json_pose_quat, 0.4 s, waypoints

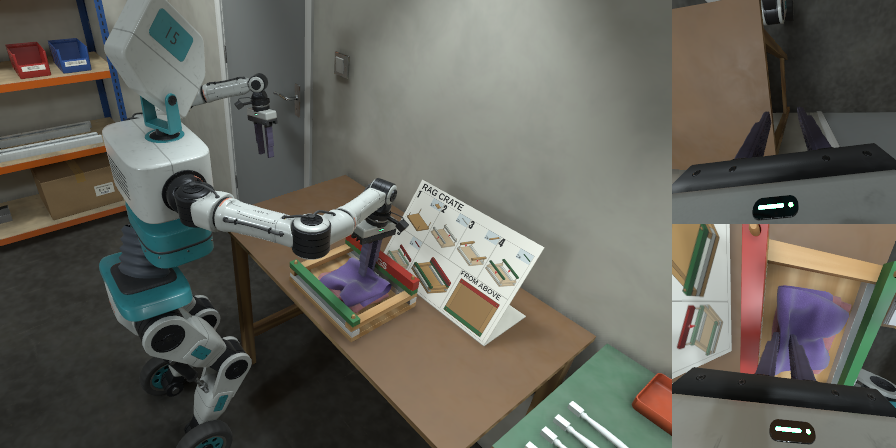R 462 -423 67, -12 0 -99, -99 -2 12, 19. L 506 250 162, 0 -14 -99, -10 99 -14, 50. Base. Camera -269 -1211 941, 51 66 -56, 81 -59 4
{"right": {"position": [0.462, -0.423, 0.067], "rotation": [0.042, 0.712, -0.700, -0.041], "gripper": 0.019}, "left": {"position": [0.506, 0.250, 0.162], "rotation": [0.003, 0.051, -0.996, 0.069], "gripper": 0.050}, "base": [0.000, 0.000, 0.000]}

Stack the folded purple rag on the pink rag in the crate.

{"right": {"position": [0.435, -0.427, 0.138], "rotation": [0.013, 0.713, -0.701, -0.014], "gripper": 0.030}, "left": {"position": [0.506, 0.251, 0.162], "rotation": [0.001, 0.051, -0.996, 0.071]}}
